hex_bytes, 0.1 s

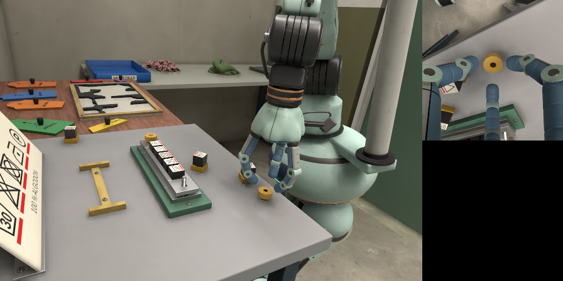R 134 277 484, 0 100 0, -47 0 -88, 39, tips 0 -28 147, 24 14 147, -24 14 147. Base. Camera 323, 3 39 92, 100 -8 0

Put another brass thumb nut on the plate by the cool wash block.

7FB800814800800800B98800800800800800800800800800800800800
